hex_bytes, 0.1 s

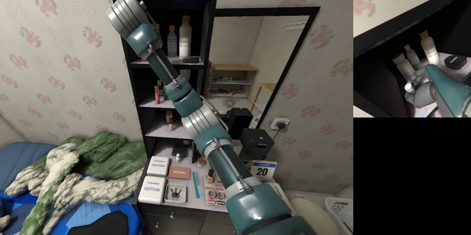R -133 28 562, -53 42 74, 80 -4 60, 16, tips 16 30 124, 24 61 126, 6 61 125, -10 42 56, -22 41 51. Base. Head -15 34. Camera 977, 0 56 83, 100 0 0

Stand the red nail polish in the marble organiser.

7D37DC78A800800800FEC800800800800800800800800800800800800800800800800800800800800
